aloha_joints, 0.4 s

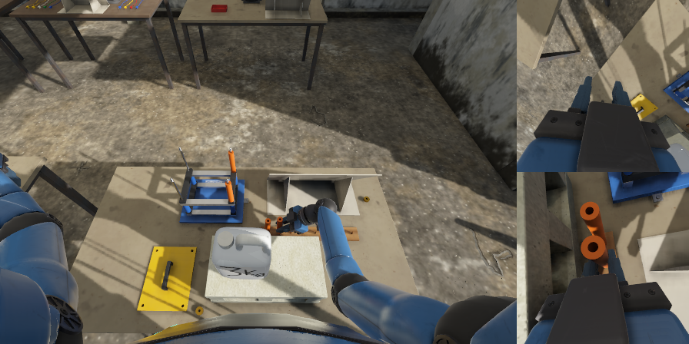R joints 3 11 61 42 -77 -104, 477 -88 74, 1 66 -75, 100 -1 0, 21. L joints 52 50 65 -5 -105 -27, 468 732 411, 5 19 -98, 45 -88 -15, 40. Torso joints 783. Base. Head 0 54. Camera 104 0 979, 58 0 -81, 0 -100 0
[0.900, 0.881, 1.143, -0.083, -1.841, -0.467, 0.43, 0.049, 0.188, 1.063, 0.738, -1.352, -1.814, 0.23, 0.783, 0.000, 0.000, 0.000, 0.001, 0.948]

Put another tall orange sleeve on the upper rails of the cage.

[0.900, 0.882, 1.141, -0.083, -1.840, -0.466, 0.43, 0.055, 0.137, 1.389, 0.722, -1.563, -1.657, 0.00, 0.783, 0.000, 0.000, 0.000, 0.001, 0.948]
